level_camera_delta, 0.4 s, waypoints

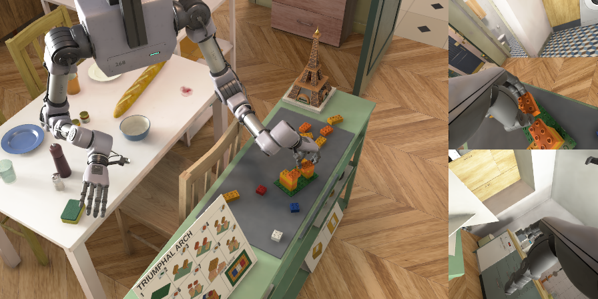R -426 1253 948, -18 71 -68, 33 -61 -72, 96, tips 15 -12 123, 26 105 124, 5 106 125, -16 106 122, -40 102 103. L 278 1441 1290, 0 100 0, -91 0 -42, 41, tips 14 -18 124, 23 -74 125, 5 -74 125, -12 -42 56, -28 -39 51. Base. Camera 2356, -2 72 69, 100 3 0

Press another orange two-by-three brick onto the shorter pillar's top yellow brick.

R500500500 L510515528501472500485t506456483i498522494m500523491r500500500l500500501 B500500500
